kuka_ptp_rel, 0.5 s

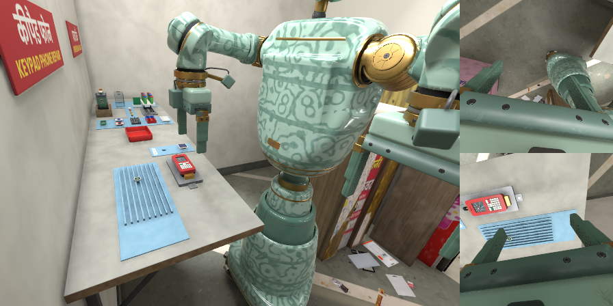R joints 104 2 -98 78 -113 102 -136, 473 49 178, 0 0 -100, 0 100 0, 110. L joints 22 96 -13 123 131 -108 66, 342 426 198, 0 0 -100, 0 -100 0, 110. Torso joints 347. Base. Camera 650 499 373, -49 -76 -43, -86 51 8

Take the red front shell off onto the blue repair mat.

R: PTP_REL {A1 -1.03, A2 3.46, A3 0.39, A4 4.24, A5 -1.54, A6 -0.07, A7 11.72}
R: GRIP(75.8)
L: PTP_REL {A1 -0.18, A2 -0.17, A3 0.33, A4 0.05, A5 0.06, A6 -0.29, A7 0.27}
